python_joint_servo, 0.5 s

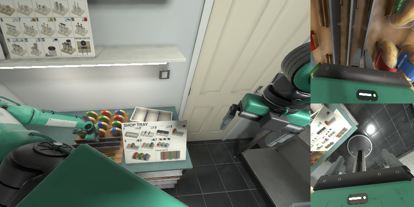R joints 108 41 -81 126 -66 98 -92, 403 -131 525, 0 0 -100, 0 -100 0, 110. L joints 33 91 -88 99 78 -36 -45, 298 617 49, 0 0 -100, 86 50 0, 9. Torso joints 872. Base. Head 26 43. Camera 129 38 808, 66 32 -68, 44 -90 0
right.servo_j([1.888, 0.715, -1.415, 2.202, -1.160, 1.713, -1.605])
right.gripper.move(0.110)
left.servo_j([0.584, 1.581, -1.532, 1.730, 1.362, -0.632, -0.787])
left.gripper.move(0.009)
torso.move(0.872)
base.move(0.000, 0.000, 0.000)
head.move(0.455, 0.750)

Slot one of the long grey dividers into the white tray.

right.servo_j([1.888, 0.716, -1.415, 2.203, -1.160, 1.713, -1.605])
left.servo_j([0.589, 1.604, -1.523, 1.754, 1.369, -0.647, -0.791])
left.gripper.move(0.000)
head.move(0.453, 0.749)
